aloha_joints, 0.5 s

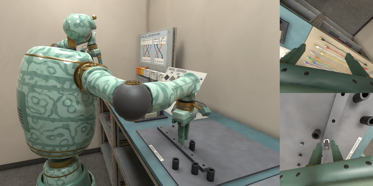R joints 107 106 -97 121 -127 108 60, 316 -502 58, 0 0 -100, -99 -17 0, 25. L joints 155 70 -107 128 157 -123 101, 378 298 273, 21 0 -98, 0 100 0, 110. Torso joints 253. Base. Camera -214 -864 388, 63 74 -24, 76 -65 0
[2.708, 1.214, -1.870, 2.227, 2.745, -2.140, 1.756, 1.00, 1.870, 1.858, -1.701, 2.117, -2.218, 1.893, 1.054, 0.23, 0.253, 0.000, 0.000, 0.000]

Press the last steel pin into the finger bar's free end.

[2.708, 1.214, -1.870, 2.227, 2.745, -2.140, 1.756, 1.00, 1.857, 1.856, -1.754, 2.116, -2.210, 1.810, 1.095, 0.23, 0.253, 0.000, 0.000, 0.000]
